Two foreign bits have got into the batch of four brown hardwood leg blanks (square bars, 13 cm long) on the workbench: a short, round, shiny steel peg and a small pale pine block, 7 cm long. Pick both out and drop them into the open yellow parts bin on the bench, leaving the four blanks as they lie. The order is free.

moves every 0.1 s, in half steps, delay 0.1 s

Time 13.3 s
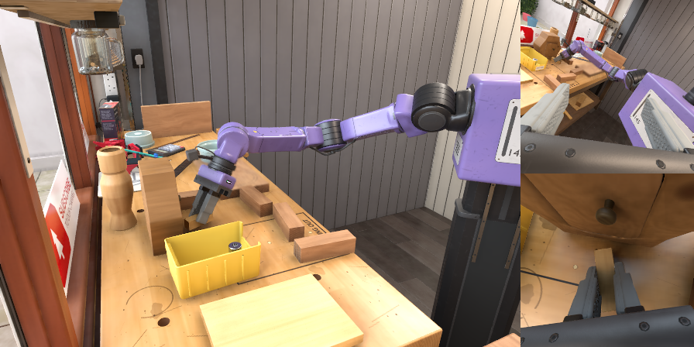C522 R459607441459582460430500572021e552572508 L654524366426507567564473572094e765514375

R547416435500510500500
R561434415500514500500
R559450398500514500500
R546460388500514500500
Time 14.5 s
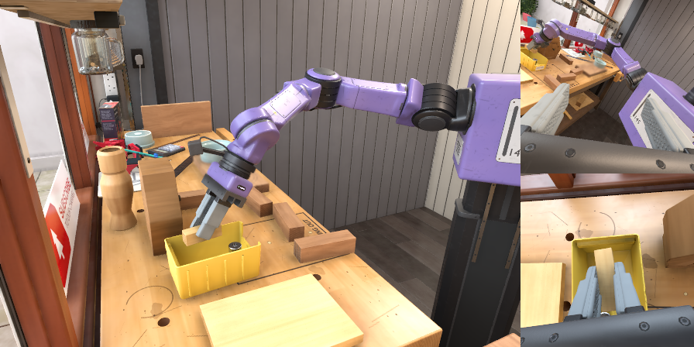C522 R470591393451582471449499586021e538533480 L654524366426507567564473572094e765514375

R495562496
R499544502
hold
R502510501
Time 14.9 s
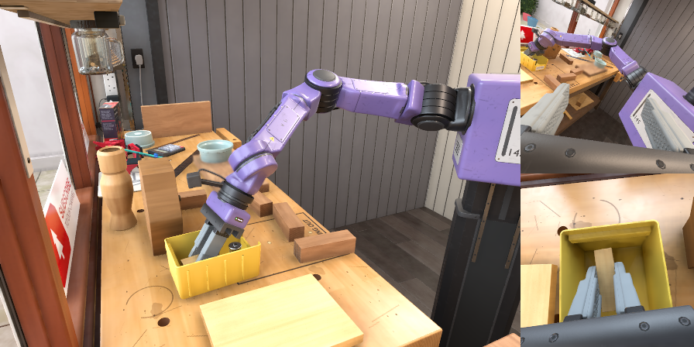C522 R469604391451582471449500586021e538535475 L654524366426507567564473572094e765514375

hold
hold
hold
R500498500500500500515
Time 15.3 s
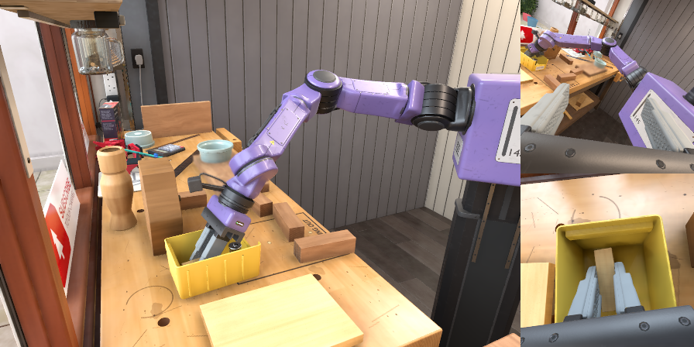C522 R469605391451582470449500586021e538535475 L654524366426507567564473572094e765514375

hold
hold
hold
R500498500
